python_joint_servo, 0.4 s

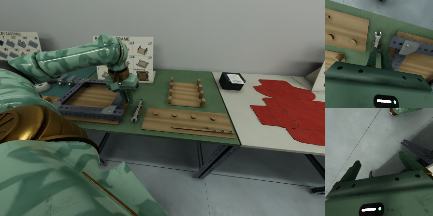R joints 41 122 -22 122 148 -99 47, 341 -457 208, 0 -1 -100, 0 100 -1, 110. L joints 114 98 -90 133 136 -119 112, 344 409 122, 2 -1 -100, -59 81 -2, 14. Torso joints 218. Base. Head 42 46. Camera 179 54 448, 51 47 -72, 67 -74 0
right.servo_j([0.712, 2.122, -0.388, 2.129, 2.586, -1.730, 0.818])
right.gripper.move(0.110)
left.servo_j([1.986, 1.703, -1.579, 2.327, 2.368, -2.082, 1.962])
left.gripper.move(0.014)
torso.move(0.218)
base.move(0.000, 0.000, 0.000)
head.move(0.739, 0.800)

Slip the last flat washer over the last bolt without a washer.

right.servo_j([0.710, 2.122, -0.386, 2.129, 2.585, -1.730, 0.819])
left.servo_j([2.013, 2.030, -1.566, 2.349, 2.408, -2.189, 1.721])
left.gripper.move(0.011)
head.move(0.737, 0.799)
